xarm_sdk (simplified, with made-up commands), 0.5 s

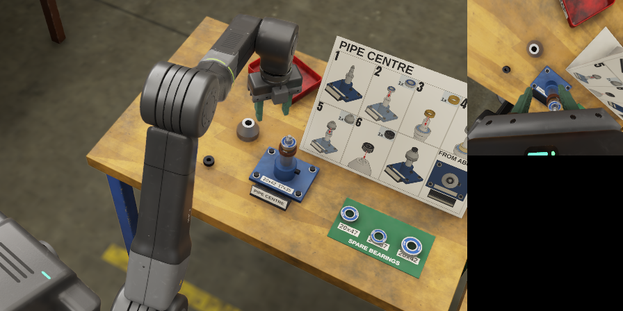R 608 -4 173, 0 0 -100, 68 -74 0, 52. Base. Camera -270 -323 1266, 54 25 -81, 44 -90 1
arm.set_servo_cartesian([607.7, -3.7, 172.8, 179.8, 0.0, 42.5])
arm.set_gripper_position(406)
base.move(0.0, 0.0, 0.0)

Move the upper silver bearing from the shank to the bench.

arm.set_servo_cartesian([571.9, -64.1, 153.3, 179.8, 0.2, 42.5])
base.move(-0.1, 0.0, 0.0)
